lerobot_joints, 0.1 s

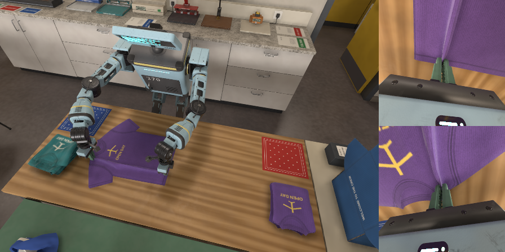R joints 114 17 -105 38 100 -77 -69, 686 -246 823, 1 0 -100, 100 0 1, 4. L joints 103 12 -70 38 68 -88 -66, 685 193 823, 1 -1 -100, -100 0 -1, 4. Torso joints 391. Base. Camera 1240 407 1865, -66 -11 -74, -21 98 4
{"right_j1.pos": 114.3, "right_j2.pos": 17.3, "right_j3.pos": -104.7, "right_j4.pos": 38.5, "right_j5.pos": 100.1, "right_j6.pos": -76.9, "right_j7.pos": -69.3, "right_grip.pos": 4, "left_j1.pos": 103.5, "left_j2.pos": 12.0, "left_j3.pos": -70.0, "left_j4.pos": 38.3, "left_j5.pos": 68.1, "left_j6.pos": -88.1, "left_j7.pos": -66.3, "left_grip.pos": 4, "t1.pos": 391.1, "forward.pos": 0.0, "left.pos": 0.0, "turn_left.pos": 0.0}

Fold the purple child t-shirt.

{"right_j1.pos": 117.7, "right_j2.pos": 19.9, "right_j3.pos": -107.3, "right_j4.pos": 44.4, "right_j5.pos": 101.6, "right_j6.pos": -75.8, "right_j7.pos": -66.4, "right_grip.pos": 5, "left_j1.pos": 104.1, "left_j2.pos": 14.7, "left_j3.pos": -69.5, "left_j4.pos": 44.2, "left_j5.pos": 68.0, "left_j6.pos": -89.6, "left_j7.pos": -63.5, "left_grip.pos": 5, "t1.pos": 390.9, "forward.pos": 0.1, "left.pos": -0.2, "turn_left.pos": 0.0}
